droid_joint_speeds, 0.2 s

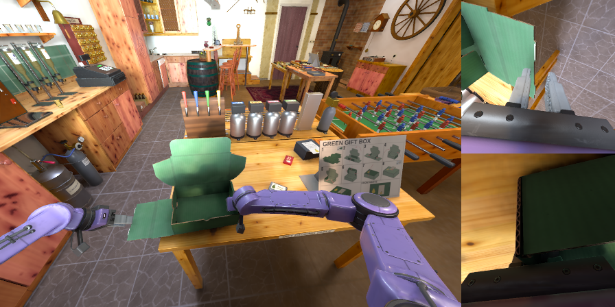R joints 70 46 92 117 -111 -86 104, 513 -107 35, 50 8 -86, -1 100 9, 13. L joints 85 82 80 106 -57 -57 25, 508 325 60, 30 -46 -83, 15 89 -44, 26. Torso joints 710. Base. Camera 134 -16 638, 77 -15 -63, -19 -98 0

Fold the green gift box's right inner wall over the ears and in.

[0.00, 0.01, 0.00, 0.02, -0.01, 0.00, 0.01, 1.00, 0.00, -0.02, -0.05, -0.06, 0.06, 0.05, -0.13, 0.72, 0.000, 0.000, 0.000, 0.00]
